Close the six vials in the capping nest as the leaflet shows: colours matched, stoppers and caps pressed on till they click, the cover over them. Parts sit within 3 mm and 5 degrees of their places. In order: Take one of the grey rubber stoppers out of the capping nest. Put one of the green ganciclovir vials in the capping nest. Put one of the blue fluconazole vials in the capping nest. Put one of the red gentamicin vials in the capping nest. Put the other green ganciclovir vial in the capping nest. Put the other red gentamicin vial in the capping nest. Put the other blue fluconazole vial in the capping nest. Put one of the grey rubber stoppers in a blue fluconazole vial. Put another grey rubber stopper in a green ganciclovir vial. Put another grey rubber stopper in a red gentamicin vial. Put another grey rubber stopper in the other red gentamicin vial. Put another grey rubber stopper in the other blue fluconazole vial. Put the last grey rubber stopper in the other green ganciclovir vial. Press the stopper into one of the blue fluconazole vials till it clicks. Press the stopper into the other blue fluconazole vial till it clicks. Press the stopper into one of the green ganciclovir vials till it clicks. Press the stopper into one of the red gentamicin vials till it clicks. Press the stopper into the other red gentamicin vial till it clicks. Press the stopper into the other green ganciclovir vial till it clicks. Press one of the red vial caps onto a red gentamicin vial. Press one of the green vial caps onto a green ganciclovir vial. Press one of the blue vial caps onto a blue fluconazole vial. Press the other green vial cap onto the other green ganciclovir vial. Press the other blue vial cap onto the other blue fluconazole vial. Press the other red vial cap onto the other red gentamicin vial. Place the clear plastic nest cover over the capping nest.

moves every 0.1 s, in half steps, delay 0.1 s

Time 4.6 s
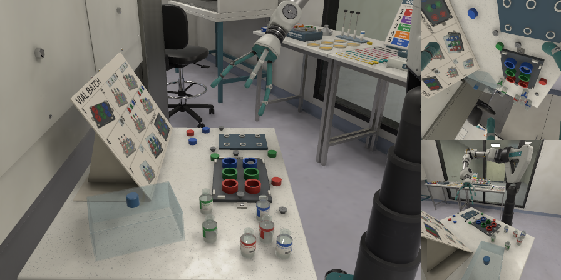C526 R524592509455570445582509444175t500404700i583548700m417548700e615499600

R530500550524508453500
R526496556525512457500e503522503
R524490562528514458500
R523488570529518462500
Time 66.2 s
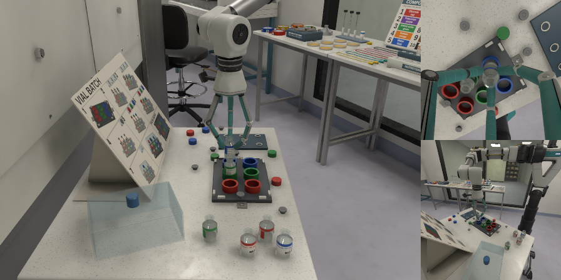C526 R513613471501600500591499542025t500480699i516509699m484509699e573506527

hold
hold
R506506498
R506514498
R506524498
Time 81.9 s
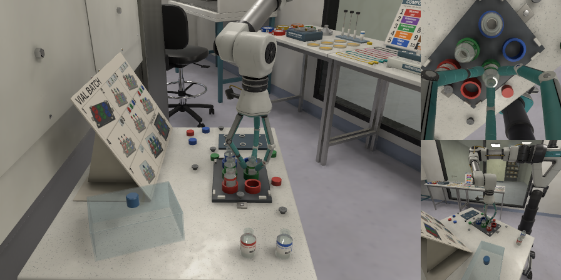C526 R526620457500600500597500523025t500481699i516510699m484509699e567507524

R504500498t500504499i495497498m506496498
R504502498t500501500i500500501m500501500
Rt500499500i501501500m499501500
Rt500498500i501501500m499501500
Rt500498500i502501500m498500500
R501492497t500497500i502501500m498501500
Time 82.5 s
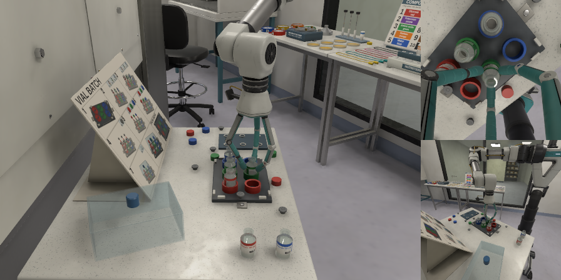C526 R526621457500600500597500523029t500479699i518511699m482511699e567507524

R501466497t500496500i504502500m496502500
R502436488
R498424453t500498500i503501500
R493430407m499501500
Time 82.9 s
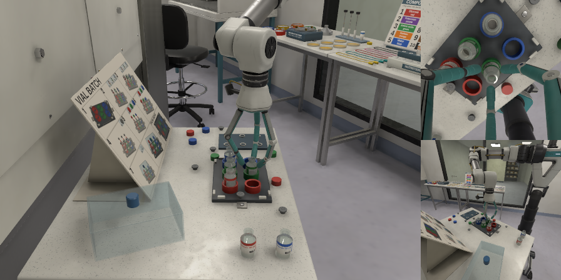C526 R526614455500600500597500523038t500475699i522513699m478512700e568506525

R488452368500500500500e402482428
R482472345e381482403
R483486336
R484494335
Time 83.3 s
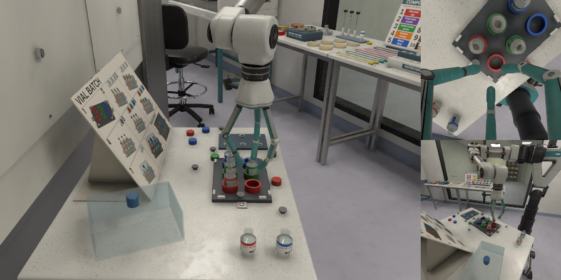C526 R524609437500600500597500523038t500475699i522513700m478513700e556504516

R484496333
R484498333e406502364
R484502335e417504361
R487508341
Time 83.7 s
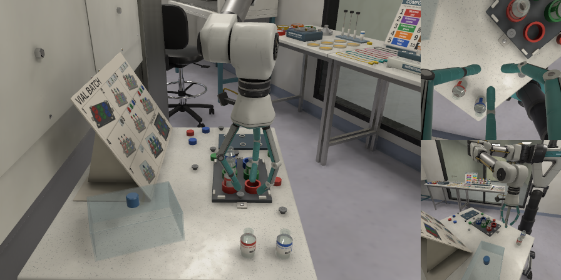C526 R520608412500600501597500523038t500475699i522513700m478513700e538503495

R490518369
R492526404
R496522445
R500514474
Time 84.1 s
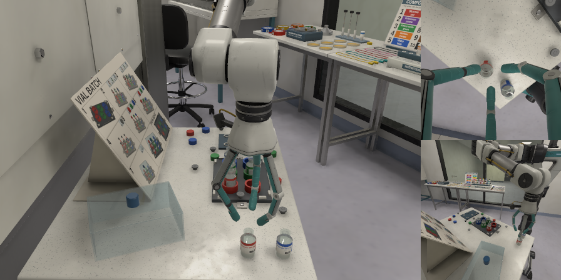C526 R518611392500600501597499523038t500475699i522513700m478513700e528505474

hold
hold
hold
hold
hold
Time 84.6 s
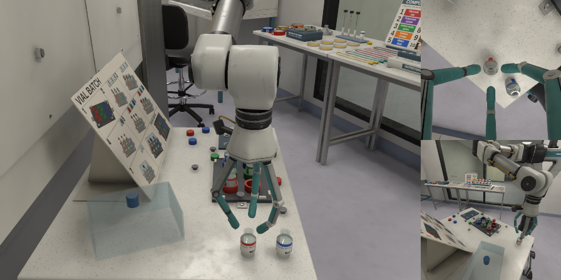C526 R518613390500600500597500523038t500475699i522513700m478513700e527506471

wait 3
R503522501
R503546501
R503560501
R502556499
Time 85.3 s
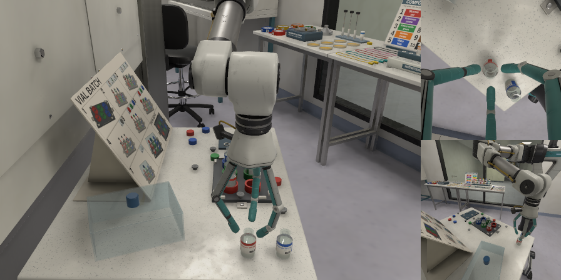C526 R518618390500600500597500523038t500475699i522513700m478513700e527509471

R501536497
R504520498
hold
hold
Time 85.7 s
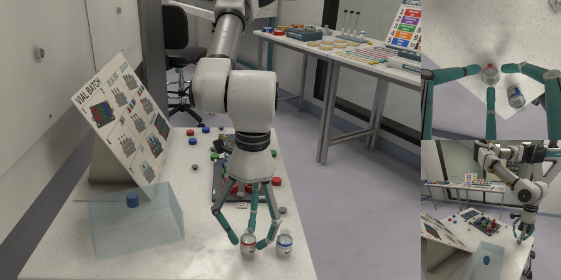C526 R518623390500600500597500523038t500475699i522513700m478513700e527512470

hold
hold
Rt500504500i496498500m504497500
hold
Rt500504500i496498500m504497500
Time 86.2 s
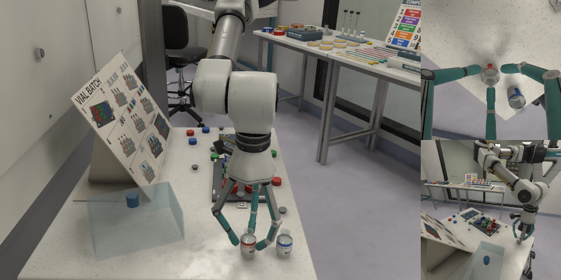C526 R518623390500600500597500523032t500478699i520511700m481511700e527512470

Rt500504500i496498500m505498500
Rt500504500i496498500m505498500
Rt500500501i496497500m501500500
Rt500502499i496498498m504497498
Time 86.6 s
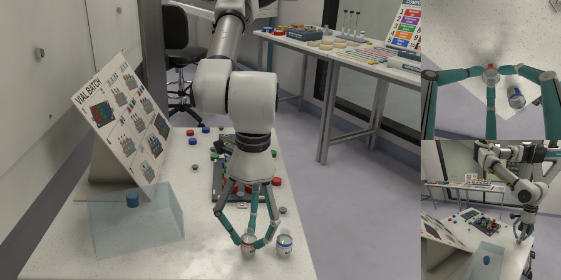C526 R518623390500600500597500523027t500480700i517510700m483510700e527512470

Rt500507497i491495496m509494496
Rt500509497i490495496m511493496
Rt500507498i492495497m509495497
R504478505
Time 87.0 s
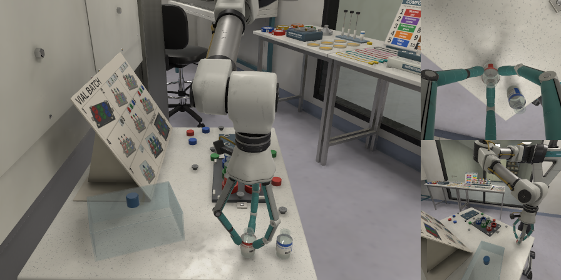C526 R518623390500600500597500523025t500481699i516510699m484509699e527512470

R505446517
R509424553e521452569
R516424600m509495497
R525444641i491494497
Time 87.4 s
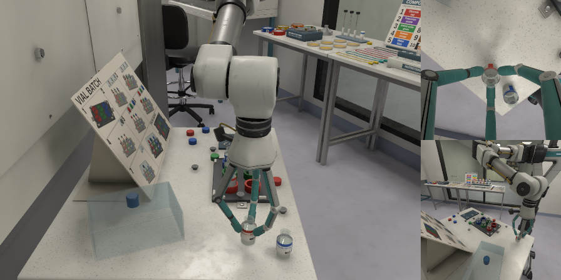C526 R519615396499600500597501523025t500481699i516510699m484509699e529506478

R531468670t500507498m510495497
R531486680
R530496683m510494497e618494661
R527506667
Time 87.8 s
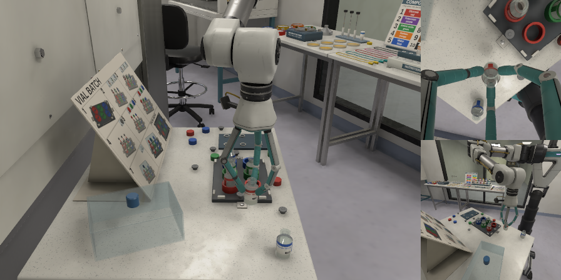C526 R523611424500600499597501523025t500481699i516509699m484509699e544504503

R525516637t500508498i490493497
R518518594m510494497
R511514552
R507506521i489493496m511494496
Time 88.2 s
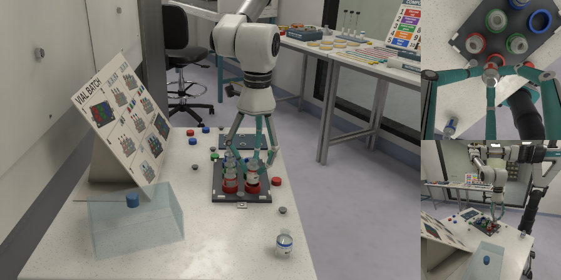C526 R526614442500600499597500523025t500481699i516509699m484509699e557505517

Rt500509498
Rm511493496
hold
hold
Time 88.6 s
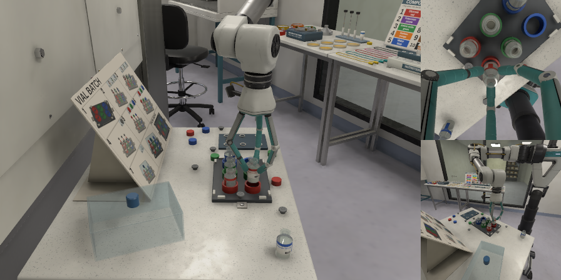C526 R526614443500600500597500523025t500481699i516509699m484509699e558505517

R502506499
R503514497
R503524497
R503528497
R504528498
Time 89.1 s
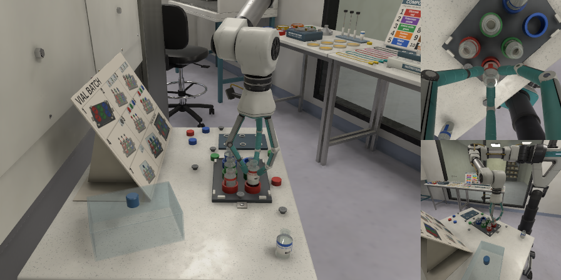C526 R526616443500600500597500523025t500481699i516509699m484509699e557506517

R504522498
R504514498
hold
R502502499
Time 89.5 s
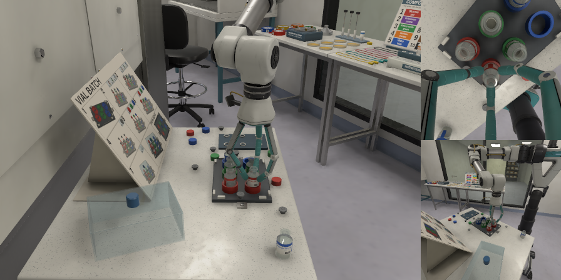C526 R526620443500600500597500523025t500481699i516509699m484509699e556507515

hold
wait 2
Rt500507498i492494497m508495497
R502500499t500502499i497498499m503498499
Rt500499500i501500500m499500500
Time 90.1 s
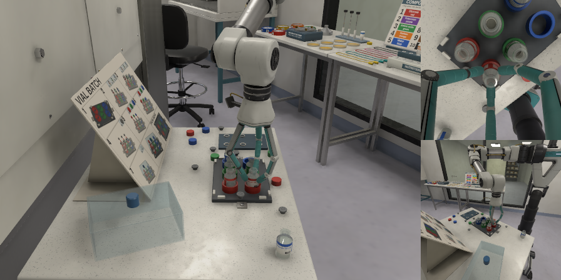C526 R526621443500600500597500523025t500481699i516509699m484509699e556507515

Rt500499500i501501500m499501500
Rt500498500i502501500m498501500
R504494498t500498500i502501500m498501500
R503468497t500495500i504502500m495503500
R504438490t500496500
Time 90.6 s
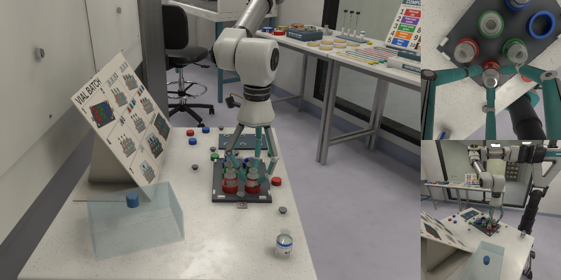C526 R526620443500600500597500523033t500477699i520511699m481511699e556507516

R511424454e490478491
R521430411i501501500e454476459
R525452370e418478420
R528472347
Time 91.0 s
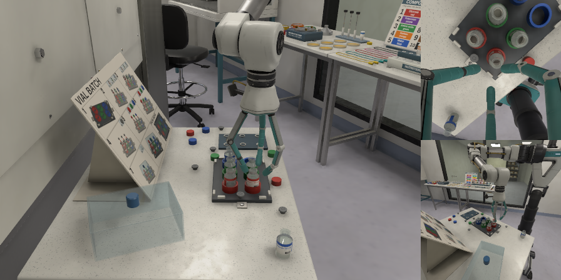C526 R527611435500600500597500523039t500474699i522513699m478513699e555504514

R531486337
R535494335
R534500338e415508356
R532508345
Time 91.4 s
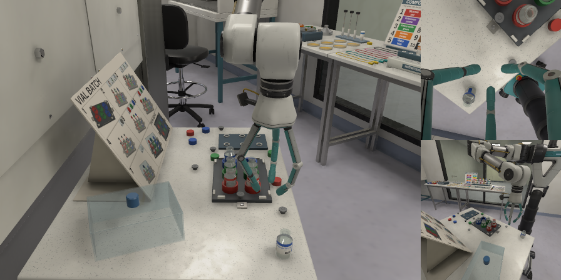C526 R532608408500600501597500523039t500474699i522513699m478513699e535503489

R528518371
R522526404
R515524444
hold
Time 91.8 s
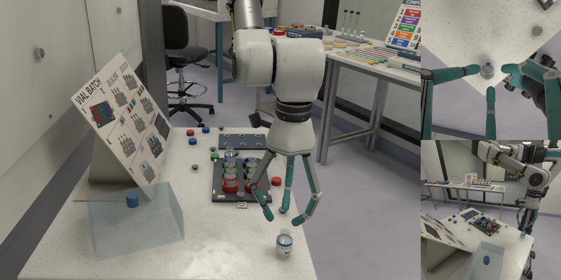C526 R535612390500600501597500523039t500474699i522513699m478513699e527506472

R504504490
hold
hold
R502522499
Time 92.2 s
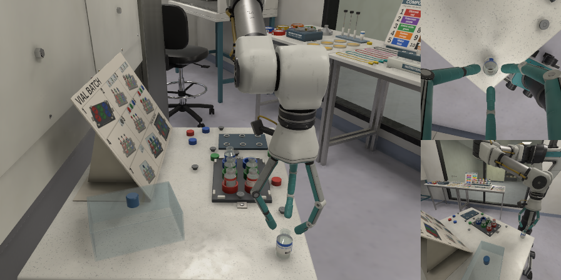C526 R536613389500600500597500523039t500474699i522513699m478513699e527507471

R502546499
R502560499
R504556498
R503538497
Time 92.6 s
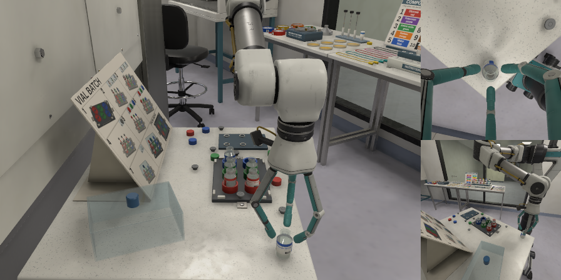C526 R535620389500600500597500523039t500474699i522513699m478513699e527511469

R504520498
hold
hold
hold
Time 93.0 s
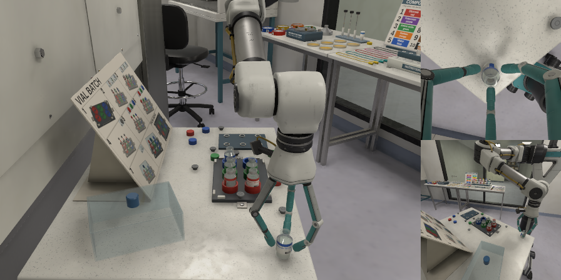C526 R535623389500600500597500523039t500474699i522513699m478513699e527513469

hold
Rt500502500i498499500m502499500
Rt500504500i496497500m504498500
hold
Rt500504500i496498500m504498500
Rt500504500i496498500m504498500
Rt500504500i496498500m504498500
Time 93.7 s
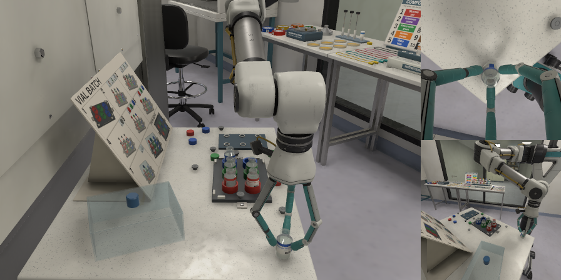C526 R535623389500600500597500523029t500479699i518510699m482510699e527513469

Rt500499500i499500500m501500500
Rt500503499i494497498m506497498
Rt500508498i489494496m511493496
Rt500510497i488493495m512493495
R502492499
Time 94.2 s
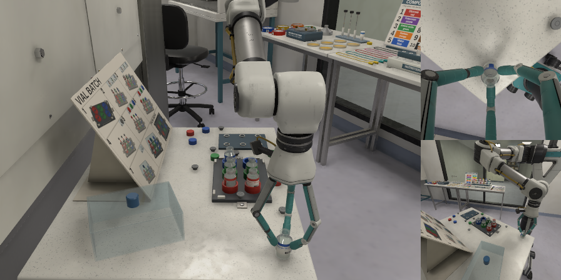C526 R535623389500600500597500523025t500481699i516509699m484509699e527513469

R502460504e503472516
R502426514
R497404554t500508498
R493404596
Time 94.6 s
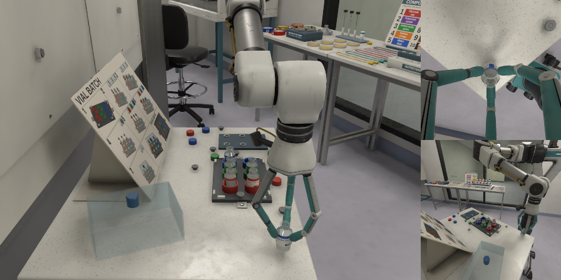C526 R535615391500600500597500523025t500481699i516509699m484509699e528507473

R489426637
R486450662
R485470674
R484478678
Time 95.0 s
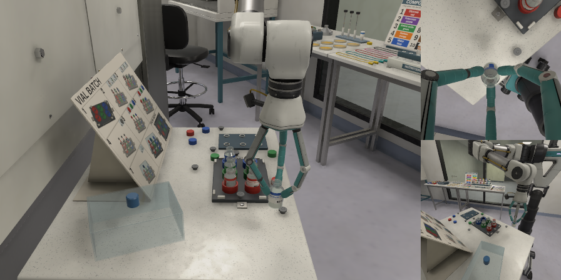C526 R532606414500600499597500523025t500481699i516509699m484509699e540503498

R486480677
R486480677e648502639
R486482677
R485488676
